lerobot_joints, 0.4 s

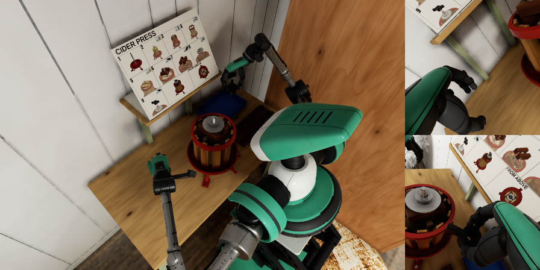R joints 89 46 -29 100 94 -102 15, 498 -175 396, -17 19 -97, 76 66 0, 33, tips 16 23 124, 24 70 125, 7 72 125, -11 43 56, -22 42 51. L joints 93 102 -68 134 93 -43 8, 471 275 261, 26 -13 -96, -85 44 -29, 51, tips 15 -14 124, 23 -80 126, 7 -80 125, -10 -40 66, -22 -39 60. Torso joints 152. Base. Camera -7 522 1168, 43 -42 -80, -71 -70 -1
{"right_j1.pos": 89.3, "right_j2.pos": 45.7, "right_j3.pos": -29.0, "right_j4.pos": 99.6, "right_j5.pos": 94.1, "right_j6.pos": -102.2, "right_j7.pos": 14.7, "right_grip.pos": 34, "right_thumb_x.pos": 15.9, "right_thumb_y.pos": 23.2, "right_thumb_z.pos": 124.2, "right_index_x.pos": 24.0, "right_index_y.pos": 70.5, "right_index_z.pos": 125.1, "right_middle_x.pos": 7.2, "right_middle_y.pos": 71.6, "right_middle_z.pos": 125.4, "right_ring_x.pos": -10.5, "right_ring_y.pos": 42.9, "right_ring_z.pos": 55.6, "right_little_x.pos": -22.3, "right_little_y.pos": 41.7, "right_little_z.pos": 50.5, "left_j1.pos": 93.3, "left_j2.pos": 102.0, "left_j3.pos": -68.3, "left_j4.pos": 134.0, "left_j5.pos": 92.7, "left_j6.pos": -42.7, "left_j7.pos": 8.3, "left_grip.pos": 53, "left_thumb_x.pos": 15.0, "left_thumb_y.pos": -13.7, "left_thumb_z.pos": 124.1, "left_index_x.pos": 23.5, "left_index_y.pos": -79.6, "left_index_z.pos": 125.8, "left_middle_x.pos": 6.5, "left_middle_y.pos": -80.2, "left_middle_z.pos": 125.1, "left_ring_x.pos": -10.1, "left_ring_y.pos": -40.0, "left_ring_z.pos": 66.2, "left_little_x.pos": -21.6, "left_little_y.pos": -38.6, "left_little_z.pos": 59.7, "t1.pos": 152.4, "forward.pos": 0.0, "left.pos": 0.0, "turn_left.pos": 0.0}

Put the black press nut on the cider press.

{"right_j1.pos": 95.8, "right_j2.pos": 37.5, "right_j3.pos": -35.1, "right_j4.pos": 94.1, "right_j5.pos": 101.4, "right_j6.pos": -102.9, "right_j7.pos": 6.0, "right_grip.pos": 19, "right_thumb_x.pos": 21.1, "right_thumb_y.pos": 64.3, "right_thumb_z.pos": 106.1, "right_index_x.pos": 21.1, "right_index_y.pos": 50.3, "right_index_z.pos": 118.8, "right_middle_x.pos": 5.8, "right_middle_y.pos": 49.7, "right_middle_z.pos": 116.3, "right_ring_x.pos": -10.3, "right_ring_y.pos": 42.7, "right_ring_z.pos": 55.8, "right_little_x.pos": -22.0, "right_little_y.pos": 41.7, "right_little_z.pos": 50.4, "left_j1.pos": 93.3, "left_j2.pos": 102.1, "left_j3.pos": -68.4, "left_j4.pos": 134.0, "left_j5.pos": 92.7, "left_j6.pos": -42.6, "left_j7.pos": 8.3, "left_grip.pos": 53, "left_thumb_x.pos": 14.9, "left_thumb_y.pos": -13.8, "left_thumb_z.pos": 124.1, "left_index_x.pos": 23.5, "left_index_y.pos": -80.1, "left_index_z.pos": 125.7, "left_middle_x.pos": 6.5, "left_middle_y.pos": -80.7, "left_middle_z.pos": 125.2, "left_ring_x.pos": -10.2, "left_ring_y.pos": -40.1, "left_ring_z.pos": 65.9, "left_little_x.pos": -21.3, "left_little_y.pos": -38.6, "left_little_z.pos": 59.8, "t1.pos": 152.7, "forward.pos": 0.0, "left.pos": 0.0, "turn_left.pos": 0.0}
